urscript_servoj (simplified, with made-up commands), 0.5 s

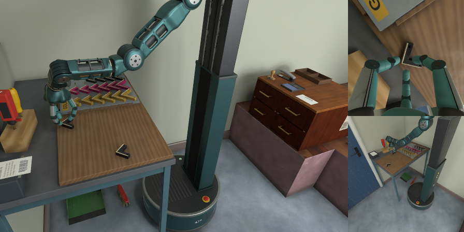R joints -10 43 52 -38 -81 -109, 627 31 914, 0 0 -100, -50 87 0, 34, tips 0 -25 153, 23 13 153, -22 13 153. Torso joints 751. Base. Camera 559 945 1487, -37 -75 -55, -91 40 6
servoj([-0.1788, 0.7454, 0.9085, -0.6599, -1.4199, -1.8944])
rq_move(196)
set_thumb([0.000, -0.025, 0.153])
set_index([0.023, 0.013, 0.153])
set_middle([-0.022, 0.013, 0.153])
set_torso([0.751])
set_base([0.000, 0.000, 0.0000])

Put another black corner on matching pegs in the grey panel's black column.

servoj([-0.1790, 0.7529, 0.8222, -0.6691, -1.3573, -1.8444])
rq_move(226)
set_thumb([0.000, -0.016, 0.153])
set_index([0.014, 0.008, 0.153])
set_middle([-0.013, 0.008, 0.153])
set_base([0.000, 0.000, -0.0002])
